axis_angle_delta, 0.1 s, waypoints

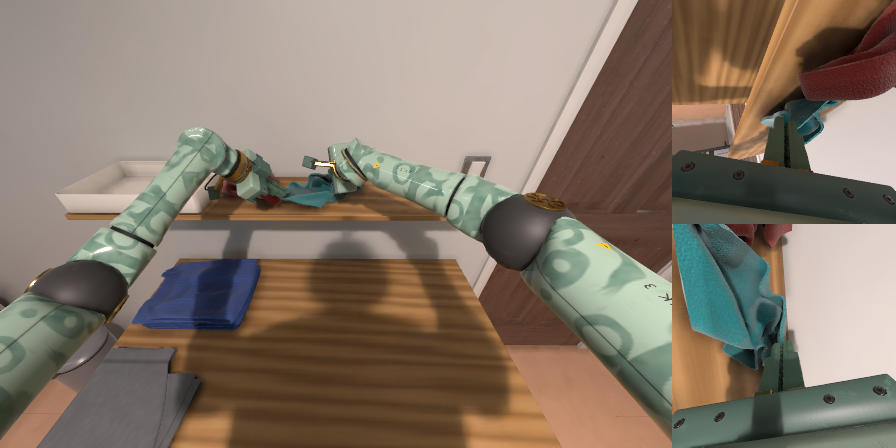R 745 9 1250, 84 25 -48, 46 14 88, 2. L 681 146 1226, 50 -51 -70, 86 24 44, 3. Base. Head 0 36. Camera 117 0 1526, 81 0 -58, 0 -100 0

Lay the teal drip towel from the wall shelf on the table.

right position: -0.3 -0.3 0.5; rotation: -0.12 0.98 -0.12 0.6; gripper: 0.0
left position: 0.0 0.0 0.0; rotation: 0.72 -0.12 -0.68 0.1; gripper: 0.1
base: 0.0 0.0 0.1
head: 0.0 0.1
